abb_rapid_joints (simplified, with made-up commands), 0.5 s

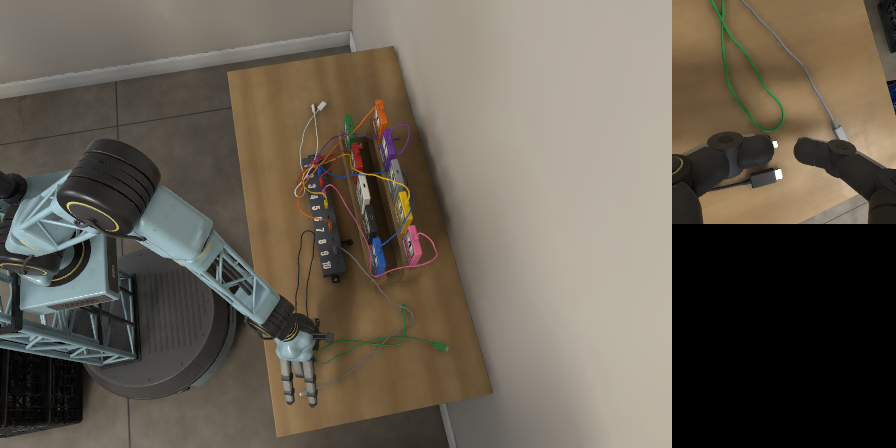R joints 16 38 -14 119 17 3 69, 626 -341 83, 26 -28 -93, -39 -91 16, 15, tips 0 -20 158, 30 122 160, 0 18 160, -30 125 157. Torso joints 514. Base. Camera 658 -485 1420, 7 34 -94, 98 -20 0
MoveAbsJ [16.3,38.3,-14.2,119.1,17.0,2.8,68.9], v10, fine, tool0;
g_MoveTo 15.3;
Set_thumb [0.0,-20.5,158.1];
Set_index [30.3,121.8,159.6];
Set_middle [0.0,18.2,160.2];
Set_ring [-30.3,124.6,156.9];
Set_torso [514.1];
Set_base [0.0,0.0,0.0];

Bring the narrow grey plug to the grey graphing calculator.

MoveAbsJ [25.0,45.1,-12.1,99.9,4.5,34.6,46.6], v200, fine, tool0;
g_MoveTo 15.2;
Set_thumb [0.0,-20.3,158.1];
Set_index [30.3,125.6,155.9];
Set_middle [0.0,18.1,160.3];
Set_ring [-30.3,124.9,156.7];
Set_torso [513.0];
Set_base [-0.1,0.0,0.0];
